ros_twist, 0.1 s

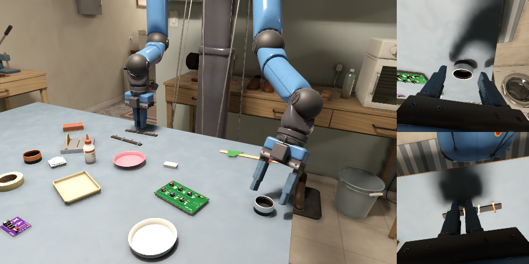R 333 -123 28, -1 0 -100, -8 100 0, 15. L 567 401 42, 47 -17 -87, 33 94 0, 64. Base. Camera 1097 432 406, -85 -35 -40, -40 92 4

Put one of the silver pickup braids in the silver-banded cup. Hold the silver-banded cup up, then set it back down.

right_twist: {linear: {x: 0.001, y: -0.002, z: -0.043}, angular: {x: 0.00, y: 0.00, z: 0.00}}
right_gripper: {position: 0.015}
left_twist: {linear: {x: 0.033, y: -0.010, z: -0.058}, angular: {x: 0.00, y: 0.00, z: 0.00}}
left_gripper: {position: 0.064}
cmd_vel: {linear: {x: 0.000, y: 0.000}, angular: {z: 0.00}}
